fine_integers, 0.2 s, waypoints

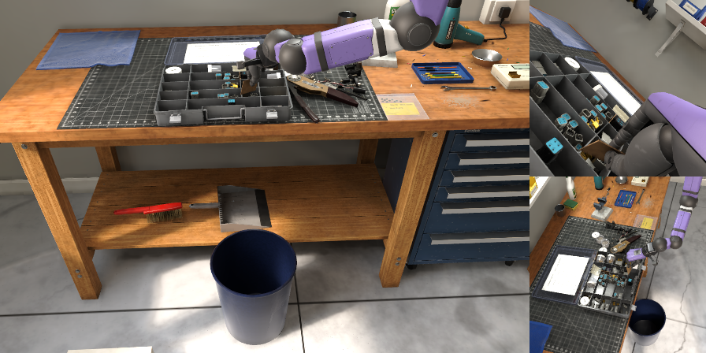R 360 -252 1005, 9 -26 -96, 28 -92 28, 0, tips 15 40 122, 18 52 120, 7 32 72, -8 29 65, -17 31 57. Camera 376 884 1594, -4 -77 -64, -100 5 0
36025,-25236,100532,28341,4213,719,0,1518,4033,12161,1796,5193,12000,689,3203,7187,-779,2855,6498,-1717,3095,5710

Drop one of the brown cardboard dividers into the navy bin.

36031,-25148,101951,28331,4215,692,0,1588,5239,11660,1891,4323,11659,690,3251,6996,-783,2861,6311,-1672,3116,5768
